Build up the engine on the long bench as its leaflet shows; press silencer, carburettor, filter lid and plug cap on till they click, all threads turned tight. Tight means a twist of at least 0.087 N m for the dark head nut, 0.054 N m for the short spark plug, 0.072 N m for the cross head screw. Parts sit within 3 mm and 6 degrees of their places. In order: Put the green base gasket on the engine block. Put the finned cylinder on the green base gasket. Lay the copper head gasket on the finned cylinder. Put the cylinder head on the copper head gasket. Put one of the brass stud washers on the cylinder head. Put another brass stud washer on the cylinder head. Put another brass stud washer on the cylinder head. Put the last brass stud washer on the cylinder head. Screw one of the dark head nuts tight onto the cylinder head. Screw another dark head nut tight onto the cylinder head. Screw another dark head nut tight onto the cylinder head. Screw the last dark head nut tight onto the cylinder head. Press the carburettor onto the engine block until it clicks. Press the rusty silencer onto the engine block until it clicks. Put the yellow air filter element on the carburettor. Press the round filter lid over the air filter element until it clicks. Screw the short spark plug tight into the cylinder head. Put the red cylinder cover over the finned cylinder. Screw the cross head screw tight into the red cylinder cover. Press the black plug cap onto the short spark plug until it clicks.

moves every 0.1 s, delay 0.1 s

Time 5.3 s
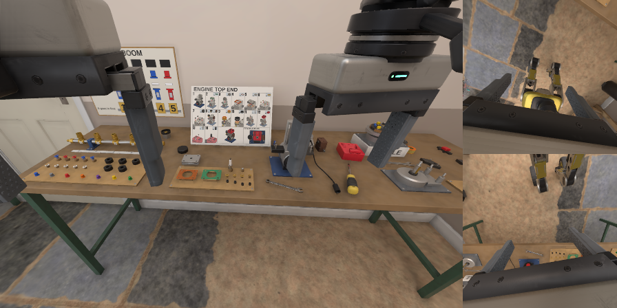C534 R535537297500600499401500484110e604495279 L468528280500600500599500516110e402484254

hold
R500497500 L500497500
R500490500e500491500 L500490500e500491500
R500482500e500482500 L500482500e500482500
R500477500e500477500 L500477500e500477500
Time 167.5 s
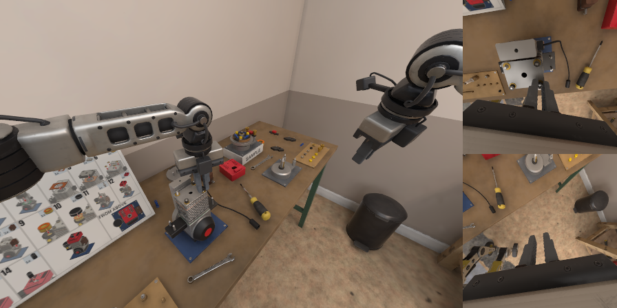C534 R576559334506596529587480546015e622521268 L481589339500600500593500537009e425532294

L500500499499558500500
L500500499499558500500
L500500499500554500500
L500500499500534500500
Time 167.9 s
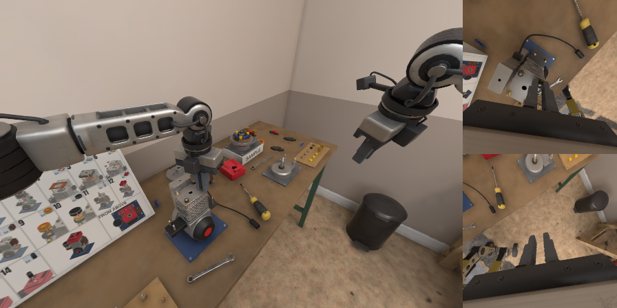C534 R576559334506596529587480546015e622521268 L481589339500600500589500454009e425532294

L500500499500513500500
hold
hold
L500500499500475500510
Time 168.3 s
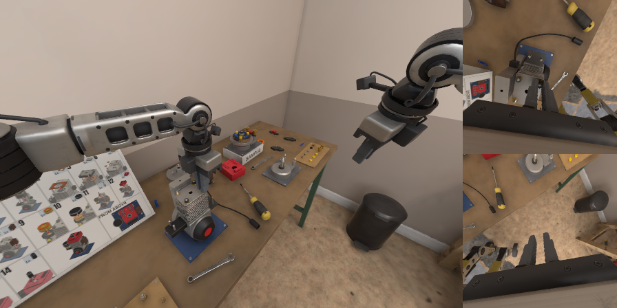C534 R576559334506596529587480546015e622521268 L481589339500600501577500436009e425532294

L500500499500451500508
L500500500500442500500
L500500500500441500500
L500500500499441500500
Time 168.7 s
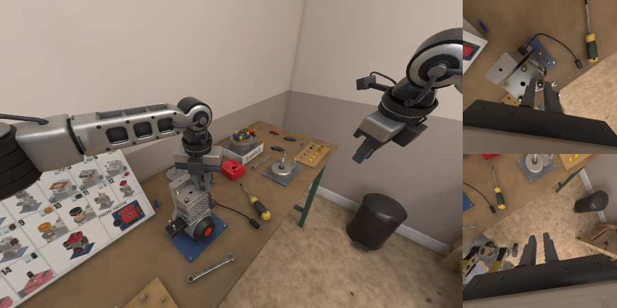C534 R576559334506596529587480546015e622521268 L481589339500600501600500499017e425532294

L500500500500442500500
L500500501500442500500
L500500500500442500500
L500500500500442500500
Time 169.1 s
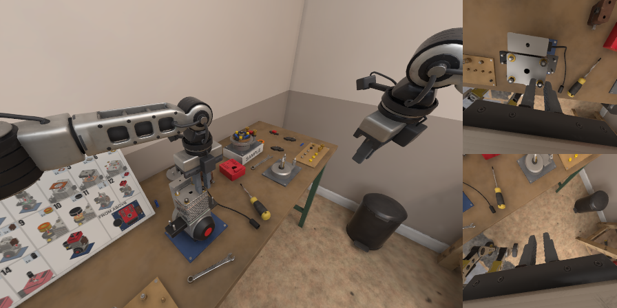C534 R576559334506596529587480546015e622521268 L481589340499600500565500576017e425531294

L500500500500442500500
L500499500500441500500e499495499
L500500500500441500500
L500500500500442500500
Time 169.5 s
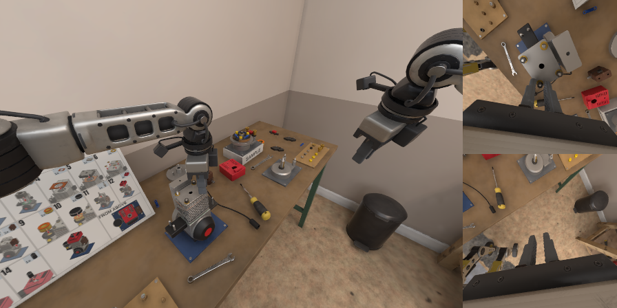C534 R576559334506595529587480546015e622522268 L481589339500600500483500599017e425531294

L500500500500442500500
L500500501500442500500
L500500500500442500500
L500500500500442500500
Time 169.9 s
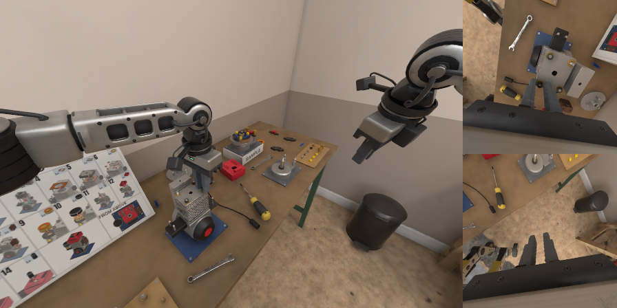C534 R576559334506596529587480546015e622521268 L481589340500600499414500551017e425530294

L499500500500441500500
L499500500500441500500
L500500500500442500500
L501500500500442500500e503494501
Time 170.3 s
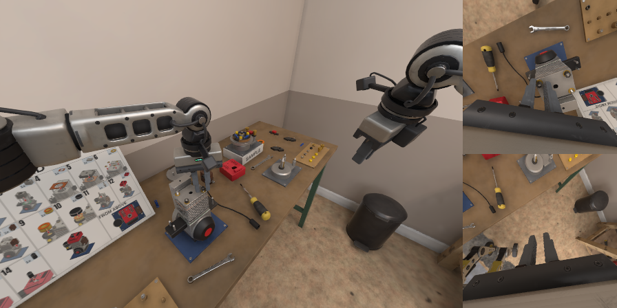C534 R576559334506596529587480546015e623521268 L480589340501600500406501466017e425529294

L500500500500442500500
L500500499499442500500
L499500500499446500500
L500500500500466500500
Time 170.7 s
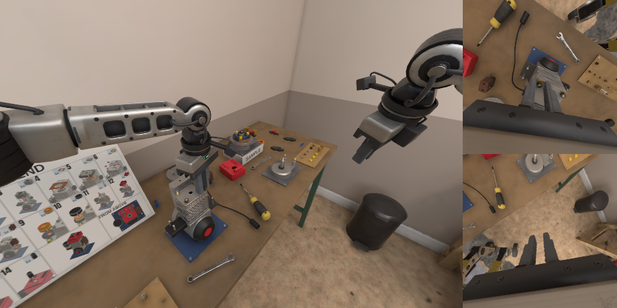C534 R576559334506596529587480546015e622521268 L481589339501600500464500407017e425527293

L501500500500491500483
L500500500500522500500
L500500500500546500500
L500500500500557500500
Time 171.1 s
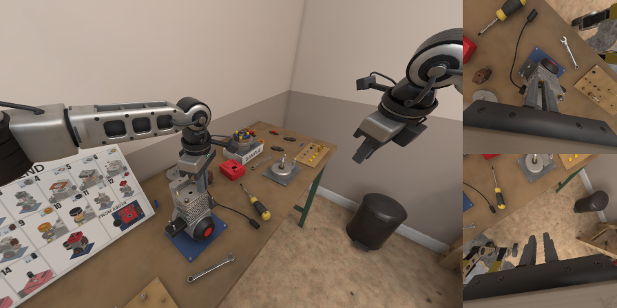C534 R576559334506596529587480546015e622521268 L481589339501600500461500408009e425527293

L500500500500558500500
L500500500500558500500
L500500500500559500500
L500500500500559500500
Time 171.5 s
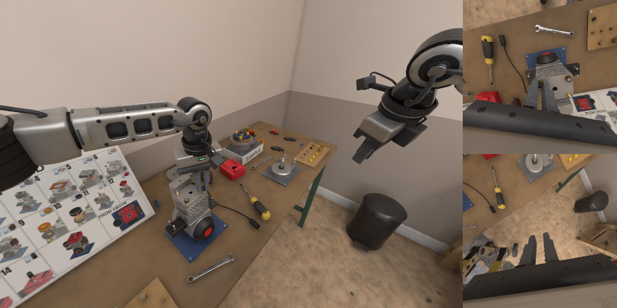C534 R576559334506596529587480546015e622521268 L481589340500600499404500471009e425529294

L500500500501558500500
L500500500500558499500
L500500500500558499500
L500500500500558500500
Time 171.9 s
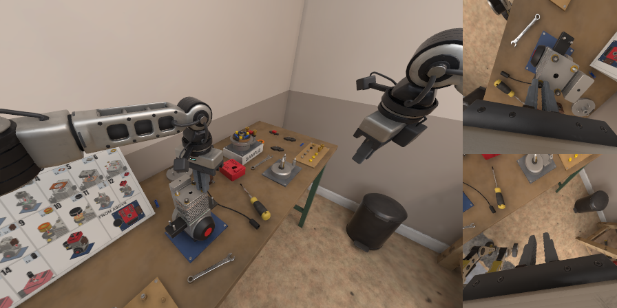C534 R576559334506596529587480546015e622521268 L481589340500600499416500555009e425530294

L500500500500559500500
L500500500500559500500
L500500500500558500500
L500500500500558500500
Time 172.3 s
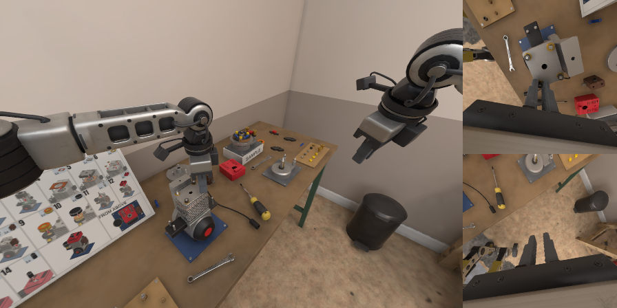C534 R576559334506596529587480546015e622521268 L481589340499600500488500599009e426531294

L500500500500558500500
L500499500500558500500
L500499500500559500500
L500499499500559500500
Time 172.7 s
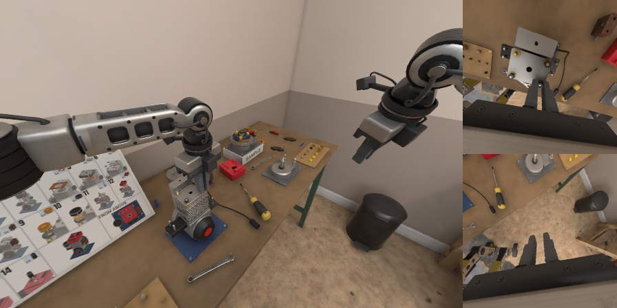C534 R576559334506596529587480546015e622521268 L481589339499600500568500573009e425532294

L500499499500558500500
L500499499499558500500
L500499500499558500500
L500499500500559500500e500498500
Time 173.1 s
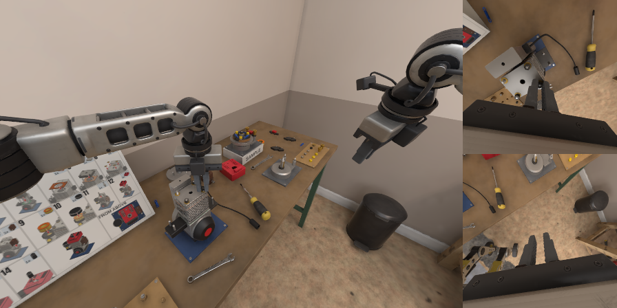C534 R576559334506596529587480546015e622521268 L481589339500600500600500494009e425533294

L500499500500555500500
L500499499500534500500
L500499499500512500500
hold
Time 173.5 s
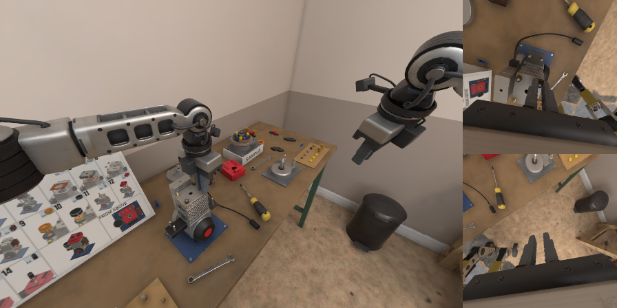C534 R576560334506596529587480546015e623522268 L481590339500600500577500437009e425533294

hold
L500499499500476500510
L500499499500451500508
L500499500500442501500
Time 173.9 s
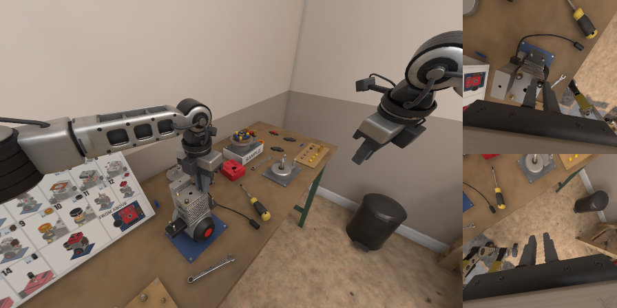C534 R576560334506596529587480546015e623522268 L481589339500600500590500456019e425533294

L500500500500441501500
L500500500500441500500
L500500500500442500500
L500500501500442500500
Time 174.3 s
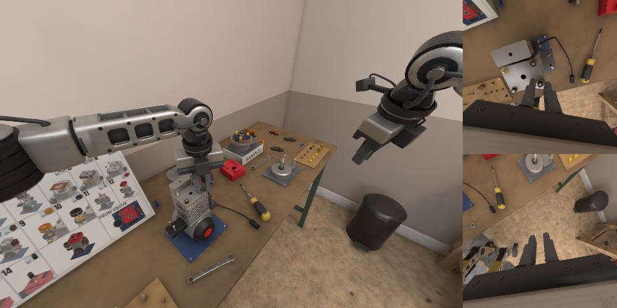C534 R576560334506596529587480546015e623522268 L481589339499600500591501542017e425532294

L500500500500442500500e499496499
L500500500500441500500
L500500500500441500500
L500500500500442500500
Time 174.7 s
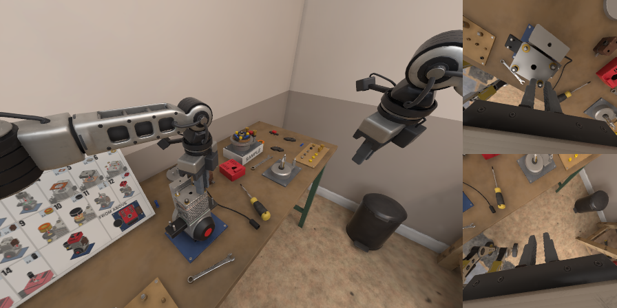C534 R576560334506596529587480546015e623522268 L481589339499600499526501596017e425531294

L500500500500442500500
L500500501500441500500
L500500501500441500500
L500500500500442500500
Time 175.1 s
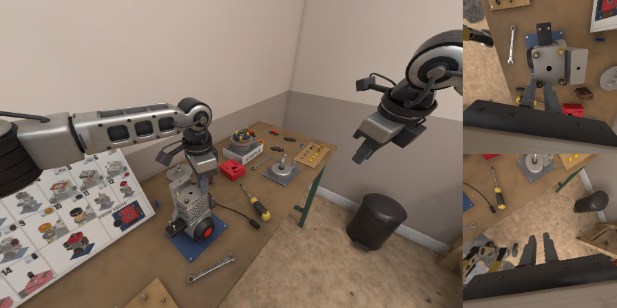C534 R576560334506595529587480546015e623522268 L481589340500600499443501582017e425531294

L500500500500442501500
L500500500500441501500
L500500500500441500500e499495499
L499500499500442500500
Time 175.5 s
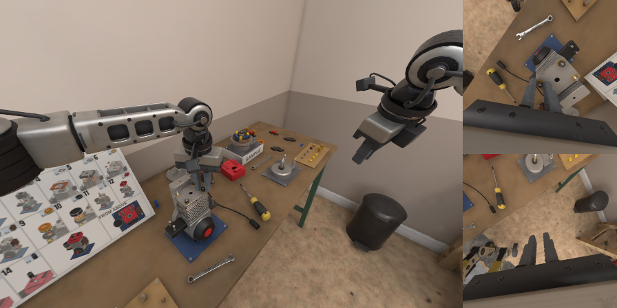C534 R576560334506596529587480546015e622522268 L481589340500600499400500509017e426530294

L499499500500442500500
L500500500500442500500
L500500500500441500500
L500500499500441500500
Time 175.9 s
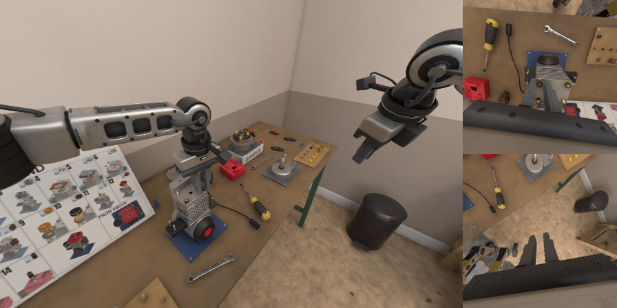C534 R576559334506596529587480546015e622521268 L480589340501600500429500429017e425528293

L500500499500446500500
L500500500500466500500
L500500501500491500483
L500500501500522500500
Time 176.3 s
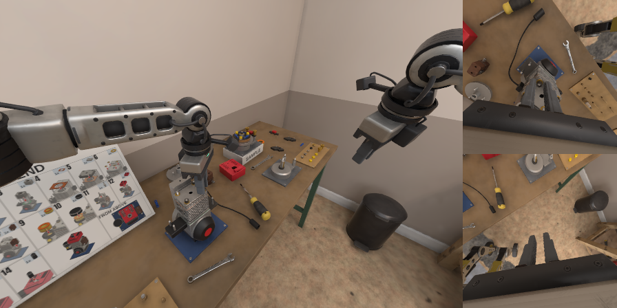C534 R576559334506596529587480546015e622521268 L480589339500600500484501401017e425527293

L500500500500547500500
L500500499500557500500
L500500499500558500500
L500500499500559500500
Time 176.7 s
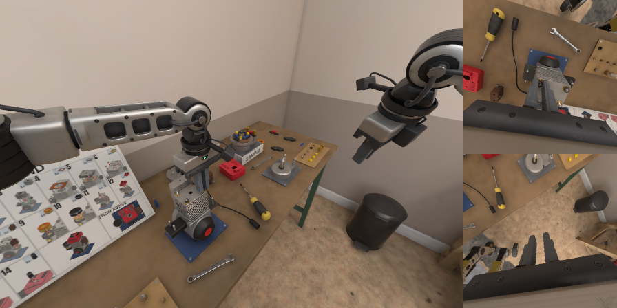C534 R576559334506596529587480546015e622521268 L481589340501600500426501432009e425528293

L500500499500559500500
L500500499500559501500
L500500499500559501500
L500500499500558500500
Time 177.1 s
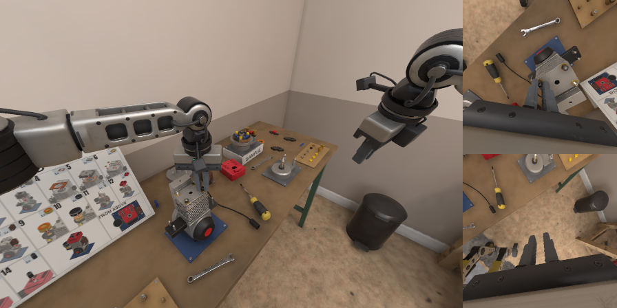C534 R576559334506596529587480546015e622521268 L481589340500600500401500514009e425530294

L500500499500558500500
L500500499500559500500
L500500499500559500500
L500500499499558500500
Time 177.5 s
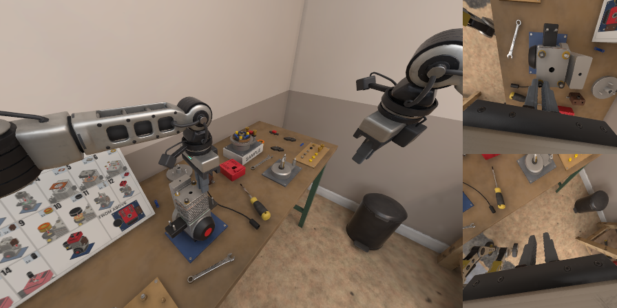C534 R576559334506596529587480546015e622521268 L481589340500600500447500585009e425531294

L500500499500558500500e500499500
L500500500500559500500
L499500500500559500500
L499500500500558500500
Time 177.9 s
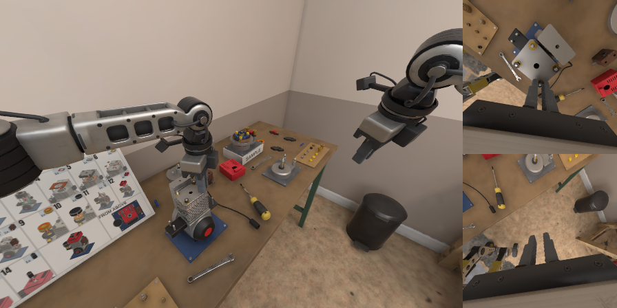C534 R576559334506596529587480546015e622521268 L481589339500600500531500595009e425531294

L499500500500558500500
L500500500500559500500
L500500500500559500500
L500500500500558500500
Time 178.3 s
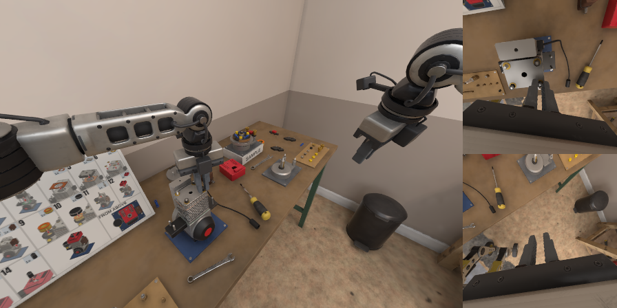C534 R576559334506596529587480546015e622521268 L481589339500600500593500537009e425532294

L500500500500558500500
L500500500501559500500
L500500500501555500500
L500500500500534500500
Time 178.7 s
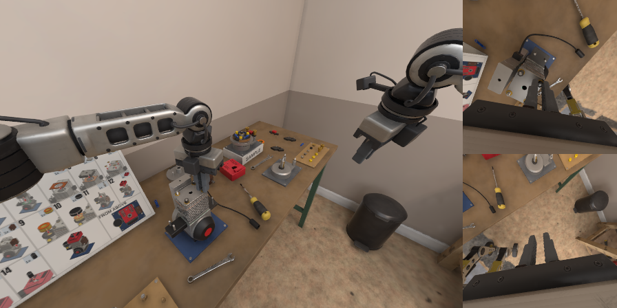C534 R576559334506596529587480546015e622521268 L481589339500600501588500453009e425532294

L500500500500512500500
L500500500500502500500
hold
L500500500500496500510
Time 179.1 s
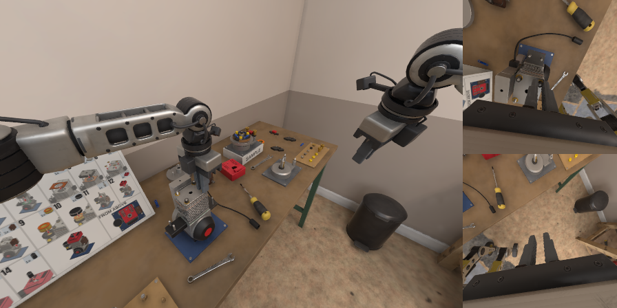C534 R576559334506596529587480546015e622521268 L481589339500600501577500436009e425533294

L500500500500476500508
L500500500500454500500
L501500500500443500500
L501500500500442500500e501496500
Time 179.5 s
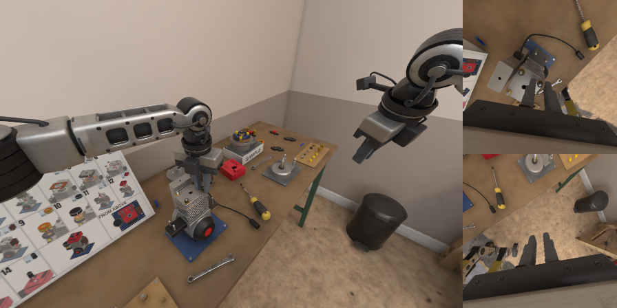C534 R576559334506596529587480546015e622521268 L481589339500600501597500477017e425533294

L500500500500442500500
L500499500500441500500
L500500500500441500500
L500500500500442500500
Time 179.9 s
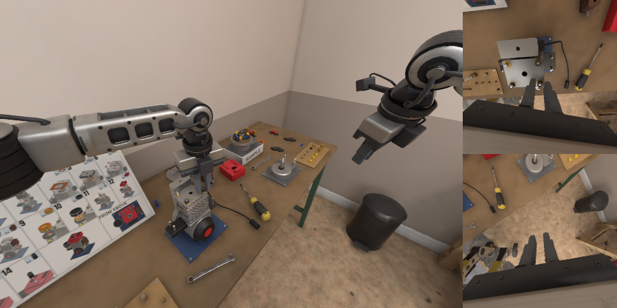C534 R576560334506596529587480546015e623522268 L481589339499600500580500560017e425532294

L500500500500442500500
L500500500500441500500
L500500500500441500500
L499500500500442500500e500496500
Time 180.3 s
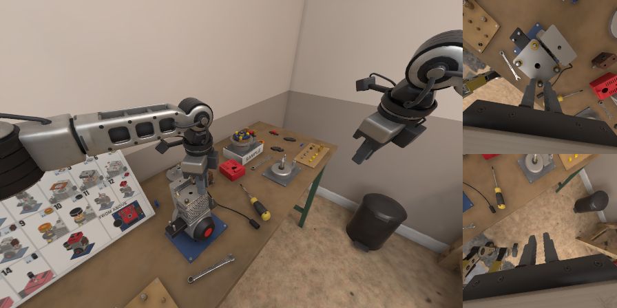C534 R576560334506596529587480546015e622522268 L481589339499600500505500600017e426532294

L499500500500442500500
L500500501500441500500
L500500500500441500500
L500500500500442500500
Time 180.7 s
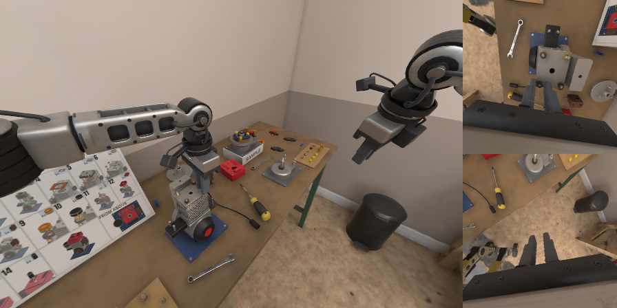C534 R576560334506596529587480546015e623522268 L481589340500600499427500568017e426530294

L500500500500442500500
L500500500500441500500
L500500500500441500500
L500500500500442500500
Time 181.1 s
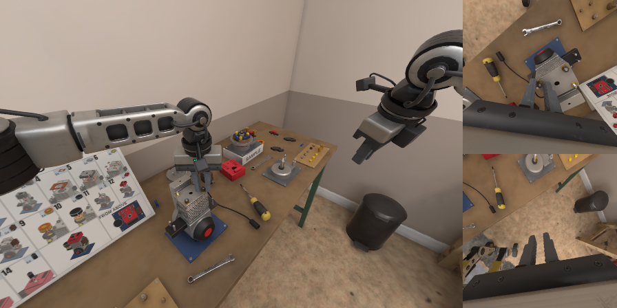C534 R576560334506596529587480546015e623522268 L481589340501600499401500487017e425530294

L500500500500442501500e501492499
L500500500500442501500
L500499500500442500500
L500500499500445500500
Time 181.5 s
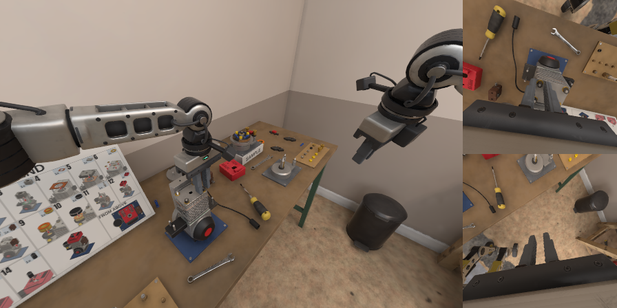C534 R576559334506596529587480546015e622521268 L481589340500600500446500416017e425527294

L500500500500465500500
L500500500500492500483
L500500500500523500500
L500500500500546500500
